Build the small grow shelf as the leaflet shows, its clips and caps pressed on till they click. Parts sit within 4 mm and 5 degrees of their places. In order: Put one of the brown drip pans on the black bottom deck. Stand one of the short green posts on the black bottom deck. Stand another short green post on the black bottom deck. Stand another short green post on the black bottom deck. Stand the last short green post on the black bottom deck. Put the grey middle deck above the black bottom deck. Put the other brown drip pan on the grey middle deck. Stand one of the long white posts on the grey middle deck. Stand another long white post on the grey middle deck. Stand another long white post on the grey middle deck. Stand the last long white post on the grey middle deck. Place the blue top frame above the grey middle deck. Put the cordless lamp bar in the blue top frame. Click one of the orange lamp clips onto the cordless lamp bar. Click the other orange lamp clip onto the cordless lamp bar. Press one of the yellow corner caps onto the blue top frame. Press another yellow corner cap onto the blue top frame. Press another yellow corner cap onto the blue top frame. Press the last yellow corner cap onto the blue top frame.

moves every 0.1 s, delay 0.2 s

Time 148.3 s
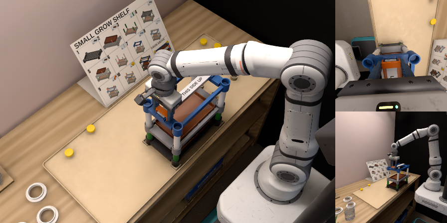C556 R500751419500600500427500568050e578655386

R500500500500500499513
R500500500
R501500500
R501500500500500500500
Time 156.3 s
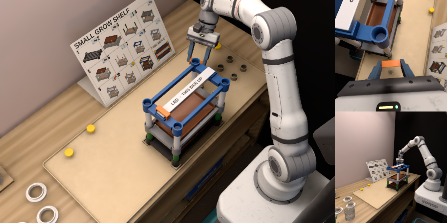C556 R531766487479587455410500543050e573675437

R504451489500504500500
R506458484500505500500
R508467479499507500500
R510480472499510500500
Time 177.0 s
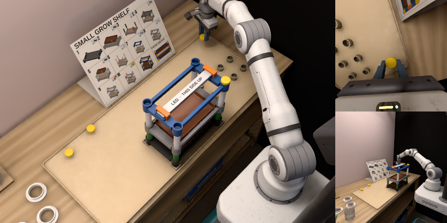C556 R543796548499600500449500586031e569711465

R493464462
R493464462
R492464461
R492465461
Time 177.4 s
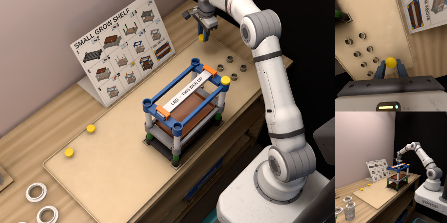C556 R540780532500600500449500586031e569690452

R493466461
R493466461
R492466461
R492466460
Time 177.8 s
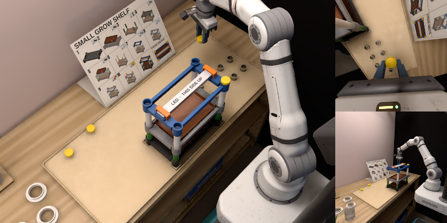C556 R537765515500600500449500586031e571675437

R492467459
R492468459
R492470458
R492473458
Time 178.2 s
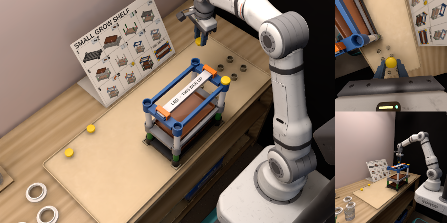C556 R533750497500600500449500586031e574665420

R492478460
R493488468
R496499478
R498507488
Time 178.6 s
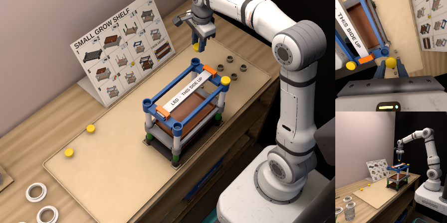C556 R530739479500600500449500586031e579658405

R499511494
R499512497
R500511498
R500506500
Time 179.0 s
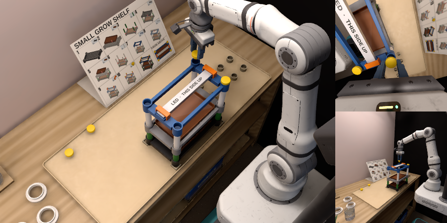C556 R529743474500600499449501586031e580657402

hold
R500500500
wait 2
R500501500
R500502500
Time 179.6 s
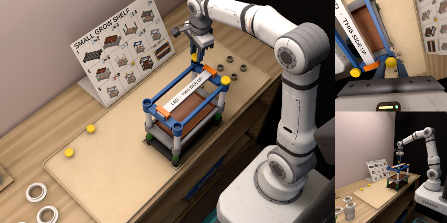C556 R529745474500600499449501586031e580657402

R500504500
R500505500501500500500
R500505500
R500505500
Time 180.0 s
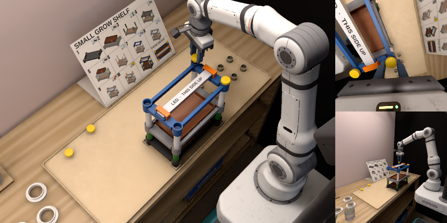C556 R529746474500600499449500586031e579657402

R500505500
R500505500
R500505500
R500505500
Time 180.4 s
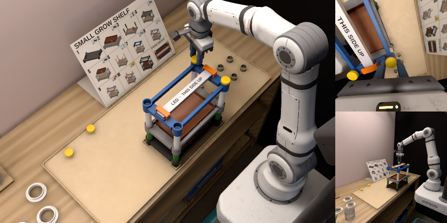C556 R529749474500600500449500586031e579658403

R501506500
R501508500
R500510500
R500512500
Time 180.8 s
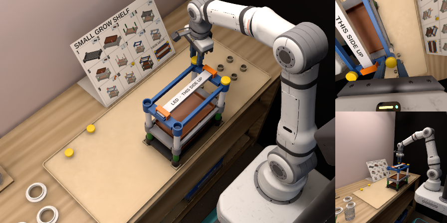C556 R529749474499600500449499586031e579658403

R500512499499500499500
hold
hold
hold
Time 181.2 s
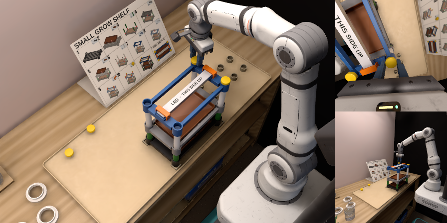C556 R529750474499600500449499586031e579658403

R501506500
R501501500499500499514
R500500500
hold
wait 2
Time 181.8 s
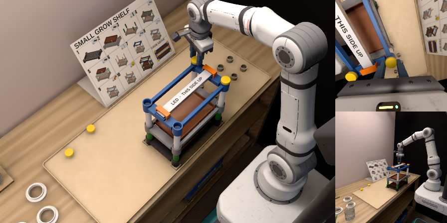C556 R529750474500600500449500586031e579658403

hold
hold
hold
R500489500
R500479499500500500505
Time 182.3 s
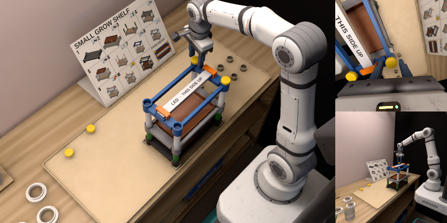C556 R529750474500600500449500586045e579658403

R497478498
R491484497500501500500
R481490495500503500500
R471495491500504500500
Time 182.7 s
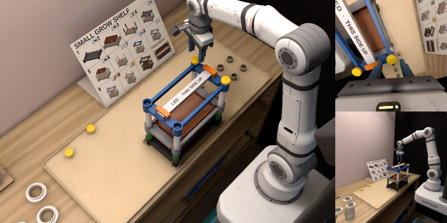C556 R528742474500600500450500586050e580657402

R462503488500506500500
R455510486500507500500
R453515485500507500500
R453518484500507501500
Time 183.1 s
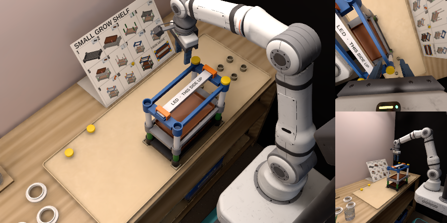C556 R514741470501600500456500590050e575658403

R454520485500507501500
R454521485500507500500
R454522485500507500500
R455523486500506501500
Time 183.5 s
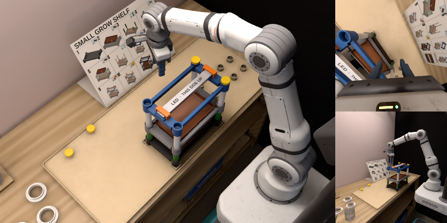C556 R493749463501600500466500594050e563663406

R456524486500506501500
R457525486500507501500
R457526486500507501500
R457526486500506501500
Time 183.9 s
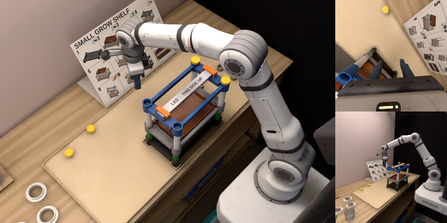C556 R473760457501600500476500597050e549670409

R457527486500506501500
R458529486500506500500
R460530487500506500500
R460531487500506501500
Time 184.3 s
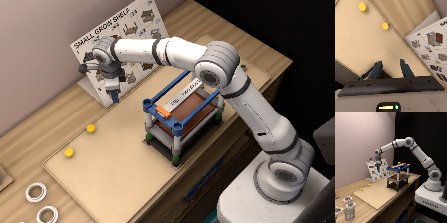C556 R454772451501600500486500599050e534681410

R462532487500506501500
R465535489500506501500
R471537491500504501500
R478537493500503500500
